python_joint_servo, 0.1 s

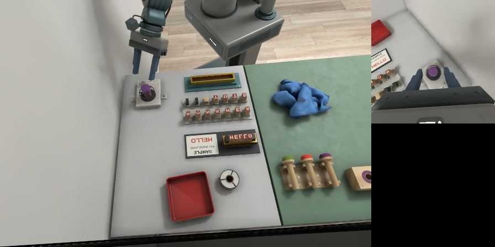R joints -31 17 -6 129 122 7 53, 516 241 118, 53 35 -78, 55 -84 0, 53. Torso joints 452. Base. Camera 600 735 660, -18 -43 -89, -87 49 -6
arm.servo_j([-0.544, 0.289, -0.106, 2.244, 2.128, 0.130, 0.924])
arm.gripper.move(0.053)
torso.move(0.452)
base.move(0.000, 0.000, 0.000)

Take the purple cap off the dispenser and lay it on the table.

arm.servo_j([-0.568, 0.291, -0.131, 2.246, 2.151, 0.138, 0.904])
